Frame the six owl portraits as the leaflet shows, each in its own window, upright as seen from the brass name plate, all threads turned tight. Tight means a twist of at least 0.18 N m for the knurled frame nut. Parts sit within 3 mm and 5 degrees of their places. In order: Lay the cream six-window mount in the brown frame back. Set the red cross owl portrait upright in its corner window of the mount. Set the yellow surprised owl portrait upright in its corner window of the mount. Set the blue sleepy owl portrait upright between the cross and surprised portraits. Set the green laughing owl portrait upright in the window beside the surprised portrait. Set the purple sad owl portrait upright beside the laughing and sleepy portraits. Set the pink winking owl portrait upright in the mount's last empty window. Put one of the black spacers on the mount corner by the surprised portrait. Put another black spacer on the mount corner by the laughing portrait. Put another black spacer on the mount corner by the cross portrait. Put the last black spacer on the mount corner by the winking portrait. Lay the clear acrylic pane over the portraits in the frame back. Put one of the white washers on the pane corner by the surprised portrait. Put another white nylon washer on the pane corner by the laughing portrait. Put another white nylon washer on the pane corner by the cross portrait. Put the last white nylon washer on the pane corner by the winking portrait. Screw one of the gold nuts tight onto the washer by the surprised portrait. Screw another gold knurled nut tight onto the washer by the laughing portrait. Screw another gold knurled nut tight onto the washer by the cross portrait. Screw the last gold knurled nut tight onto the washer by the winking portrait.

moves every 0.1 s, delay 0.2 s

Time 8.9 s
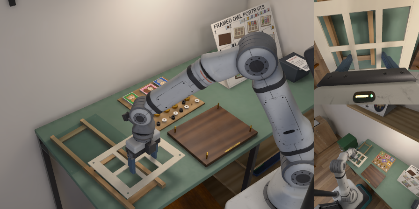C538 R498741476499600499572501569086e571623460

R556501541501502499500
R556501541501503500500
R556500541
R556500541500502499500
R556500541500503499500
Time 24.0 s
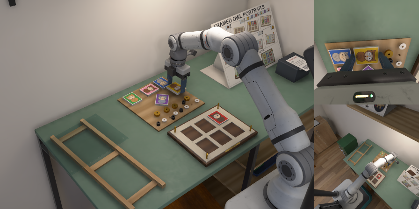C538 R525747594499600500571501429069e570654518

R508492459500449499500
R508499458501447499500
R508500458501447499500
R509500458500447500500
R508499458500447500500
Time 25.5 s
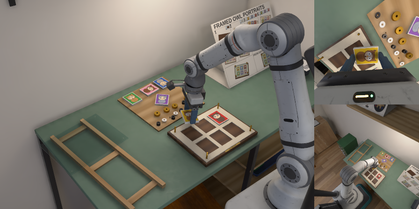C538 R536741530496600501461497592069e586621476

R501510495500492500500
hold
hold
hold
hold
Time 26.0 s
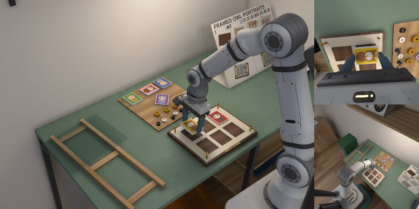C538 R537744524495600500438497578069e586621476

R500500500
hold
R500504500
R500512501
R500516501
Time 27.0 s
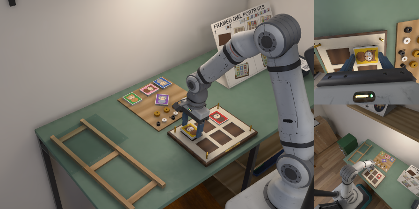C538 R537752524495600500438497579069e582623480

R501501499
R504501499
R504501500500500499500
R502502500500500498500
R501502500500500496500
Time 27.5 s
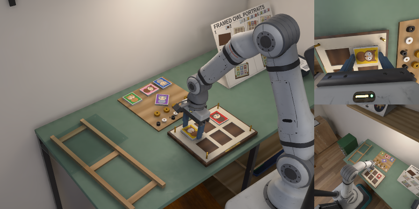C538 R538753524495600501438497578069e582623480

R500502499500500496500
R500502499
hold
hold
R500501500500500500510
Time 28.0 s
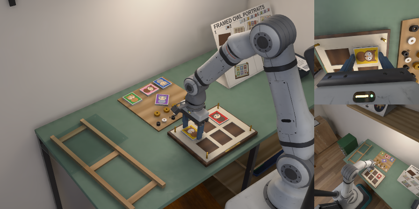C538 R538753524500600500438500578069e580624481

R500501500500500500508
hold
R500500500
R500491500
R500476500
R496467511
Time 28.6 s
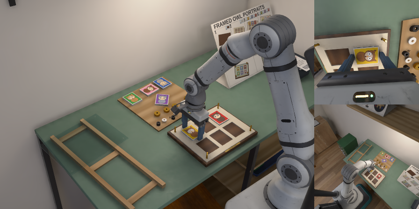C538 R538753524500600500438500578077e580624481

R489470530500499500500
R483481548
R480492558
R479498561500499500500
R479500561500498500500
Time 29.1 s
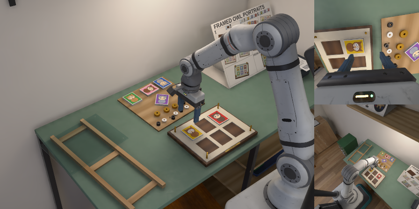C538 R532740541500600500437500578077e580626485

R479501562
R478501561501499501500
R478501561501499501500
R478500561501498500500
R479500561
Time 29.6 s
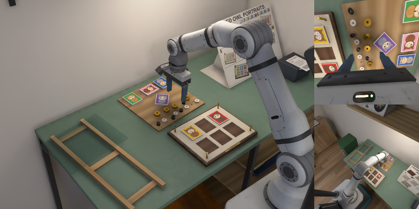C538 R521741573500600500435500576077e570642506

R480500558500499500500
R482501552500499501500
R485503541
R488504531
R490505527501499500500
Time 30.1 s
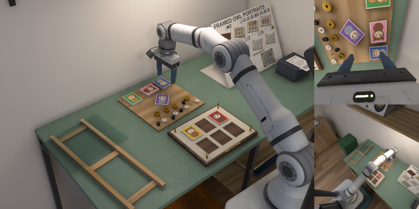C538 R512741601500600499434501575077e562670525

R494511519
R497519509
R499513501
R500506499
hold
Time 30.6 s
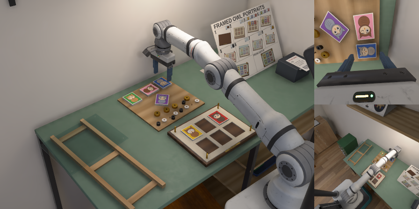C538 R510747609500600500433501574077e559688531

hold
R500508500
R500516500
R500519500
R500515500
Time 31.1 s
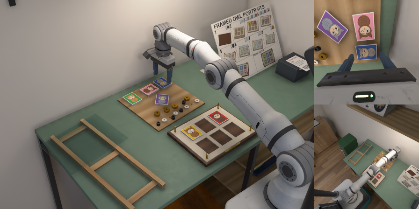C538 R510751609500600500433500574077e559688531

R501509500
hold
R500500500
R500499500500500500481
hold
R500500500
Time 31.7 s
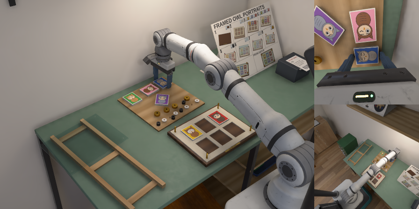C538 R510755609500600500433500574077e559689531

hold
hold
hold
R500483500
R501467498500503500500
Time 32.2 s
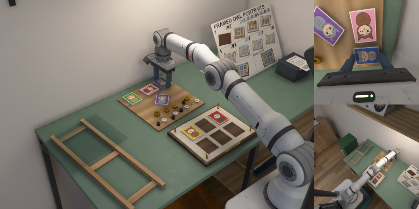C538 R510755609500600500433500574069e559689531

R507463488501515500500
R513473478500527500500
R518480470500536500500
R522490464499545499500
R525497458499552499500
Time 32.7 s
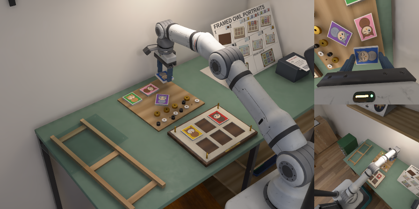C538 R513742603500600500455500589069e562674527

R526500455499555499500
R527500455498555500500
R527500456498555500500
R527500456498555500500
R526500455498556499500
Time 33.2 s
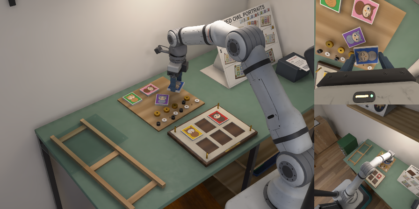C538 R527741579500600499554501584069e573643509

R525500455498556500500
R525500456498555500500
R526499457498555500500
R526499457498556500500
R525499457499555501500
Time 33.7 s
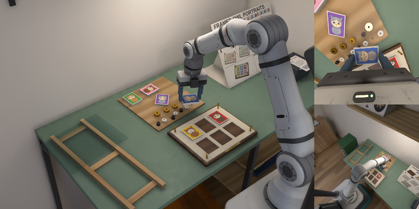C538 R538741558498600498599502511069e580631497

R525500457499554501500
R522502463499547500500
R514509476499532500500
R507512488500517500500
R502508496500507500500
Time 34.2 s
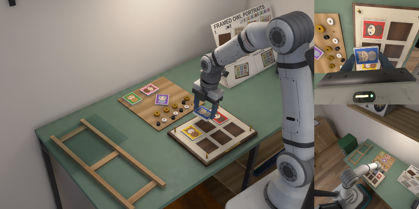C538 R551742536495600500567503426069e591621480

R501502498
hold
hold
R499508500
R499515500501499500500
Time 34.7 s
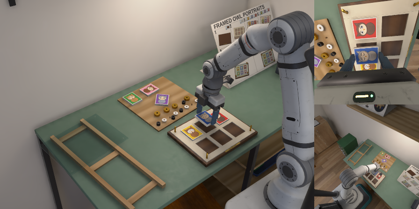C538 R551744535495600500562503422069e591621480

R499517500
R500514500
R501509500
R501507500
hold
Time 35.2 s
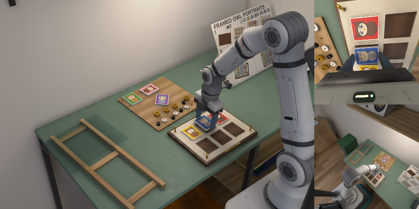C538 R551751535495600501563504422069e588623484

R500502500
R502501500
R504501500
R503502500500500498500
R502502500500500497500
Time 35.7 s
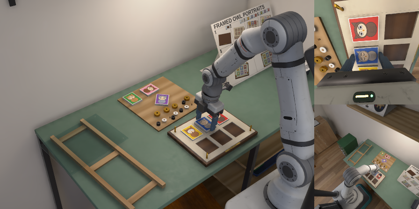C538 R552752535495600501563504422069e588623484

R501502500500500496500
R501502500500500497500
hold
R501501500500500499500
hold
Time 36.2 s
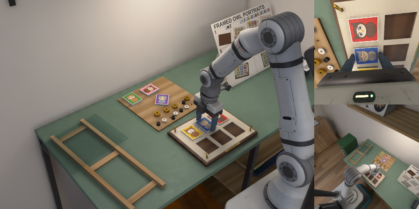C538 R552753535500600501562501422069e586624485

hold
R501501500500500500510
R501501500500500500508
hold
hold
R500497500
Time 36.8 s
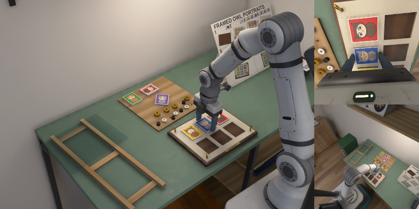C538 R552753535500600501562501422073e586624485

R500484499
R496471501
R482468510500499500500
R465475520
R451487528499499500500
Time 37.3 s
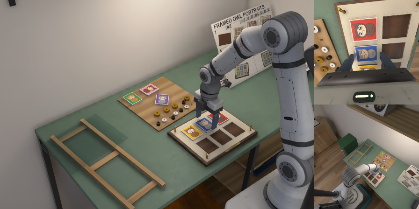C538 R551746536500600501562501422077e588622481

R446495531
R445499531500499500500
R444500531500499501500
R444501531500498501500
R445500532
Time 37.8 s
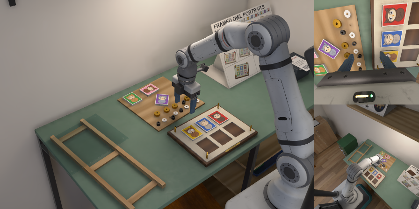C538 R525740551501600500564500423077e573632493

R445500532
R445500531500499501500
R444501531500498501500
R446501531
R453503527
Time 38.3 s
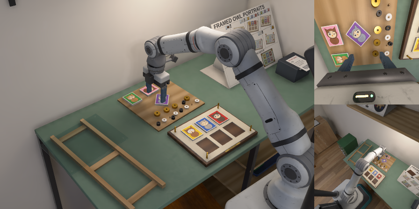C538 R497740568500600500566499425077e555653506

R461505522501499501500
R473510516
R487517508
R496516503
R500507500500500500500
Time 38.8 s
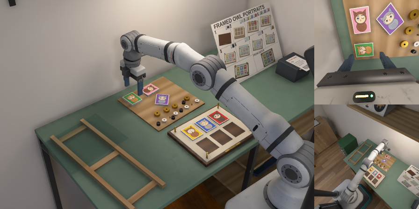C538 R477744580500600500567500426077e543681515

hold
hold
hold
hold
R500509500
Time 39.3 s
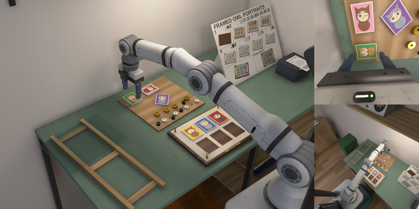C538 R477747580500600500567500426077e543682515

R500517500
R501520500
R501515501
R501508500
R500503500
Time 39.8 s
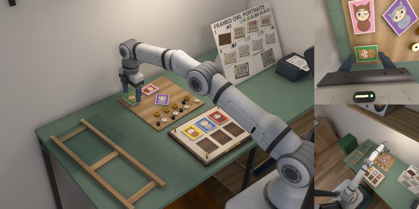C538 R477754580500600500567500426077e543683516

hold
R500500500500500500481
hold
hold
hold
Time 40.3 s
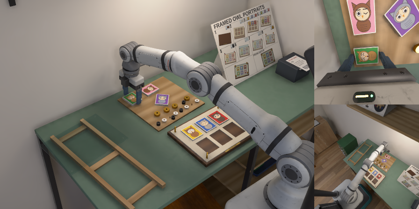C538 R477755580500600500567500426076e543684516

hold
hold
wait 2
R500484500
R502469498
R512463488
